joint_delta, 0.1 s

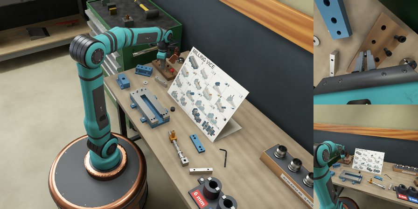R joints -22 -2 113 0 69 68, 575 205 858, 0 -1 -100, 72 69 0, 8. Camera -142 -941 1842, 36 62 -70, 87 -50 1

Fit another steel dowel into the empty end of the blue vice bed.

R500497491500511500492
